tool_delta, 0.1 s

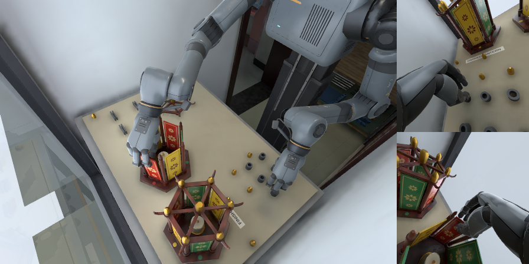R -124 548 319, -3 100 -9, -36 -9 -93, 14, tips 17 31 124, 25 62 125, 6 62 124, -13 40 66. L 277 662 306, 0 100 1, 47 -1 88, 13, tips 16 -32 123, 25 -62 124, 6 -62 125, -13 -40 66. Base. Camera 748, 3 79 61, 100 -4 0

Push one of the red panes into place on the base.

R500500507500500500501t500500500i500500500m500500500r500500500 L500500500t500500500i500500500m500500500r500500500 B500500500
